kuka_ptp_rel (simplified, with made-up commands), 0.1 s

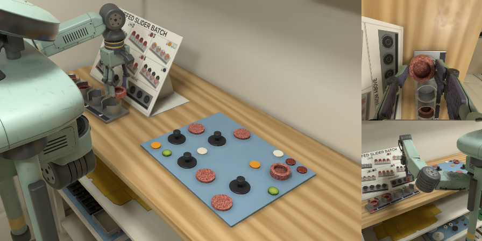R joints -98 107 68 106 66 105 69, 552 283 108, 0 -1 -100, -99 -10 0, 54. Torso joints 586. Base. Camera -61 -776 757, 54 64 -54, 77 -64 2

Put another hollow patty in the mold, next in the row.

PTP_REL {A1 -1.04, A2 -0.35, A3 1.00, A4 -2.39, A5 1.17, A6 0.17, A7 3.77}
GRIP(50.9)
